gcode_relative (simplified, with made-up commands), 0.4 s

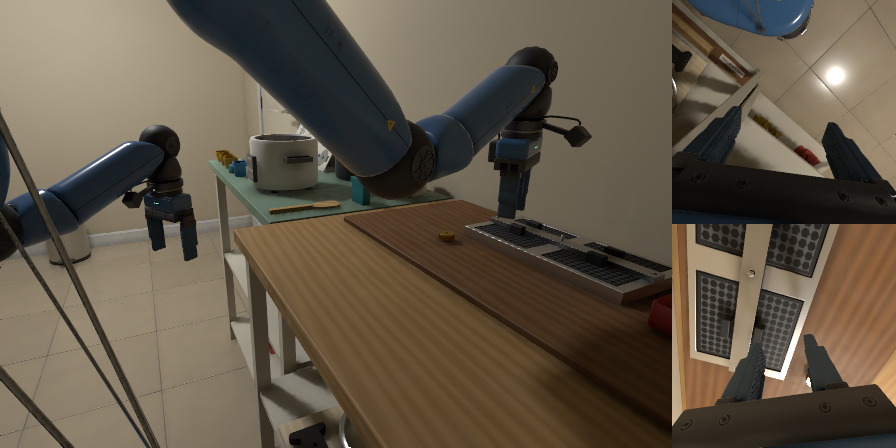R 643 -361 951, 5 -1 -100, -100 4 -5, 46. L 346 240 819, 0 0 -100, -9 100 0, 94. Base. Camera -90 -515 1150, 76 56 -32, 60 -80 1

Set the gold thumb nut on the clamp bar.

T1 G91 G1 X-19.8 Y79.9 Z-4.9 A-3.9 B-4.8 C24.2 S45.8
